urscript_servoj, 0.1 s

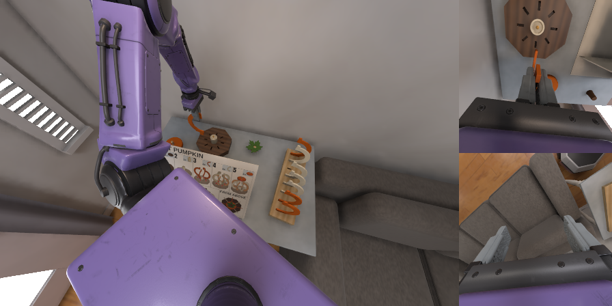R joints 156 -9 -79 101 57 -100 -50, 262 -557 522, 0 0 -100, 0 100 0, 94. L joints 145 16 -33 109 23 -40 74, 397 490 218, 0 -1 -100, -94 -35 0, 9. Torso joints 823. Base. Head 40 60. Camera 101 45 762, 38 32 -87, 64 -77 0
servoj([2.7147, -0.1563, -1.3750, 1.7631, 0.9936, -1.7536, -0.8702]) # right
rq_move(0) # right
servoj([2.5342, 0.2829, -0.5785, 1.9080, 0.4060, -0.6940, 1.2881]) # left
rq_move(230) # left
set_torso([0.823])
set_base([0.000, 0.000, 0.0000])
set_head([0.6966, 1.0486])

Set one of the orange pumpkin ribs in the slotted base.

servoj([2.7158, -0.1594, -1.3763, 1.7663, 0.9927, -1.7530, -0.8716]) # right
servoj([2.4539, 0.2754, -0.5355, 1.9026, 0.4430, -0.6190, 1.3445]) # left
rq_move(255) # left
set_base([0.000, 0.000, -0.0002])
